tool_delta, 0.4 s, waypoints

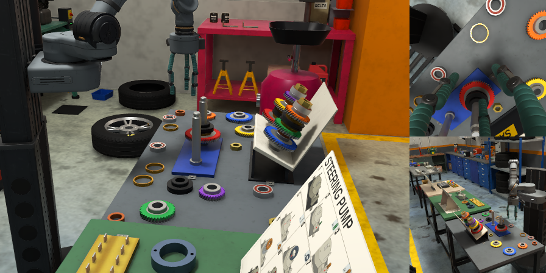R -64 443 1531, 0 100 -1, 16 1 99, 72. Base. Camera 583, 1 38 93, 100 -2 0

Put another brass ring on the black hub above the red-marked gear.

R568567628499500500500 B500500500
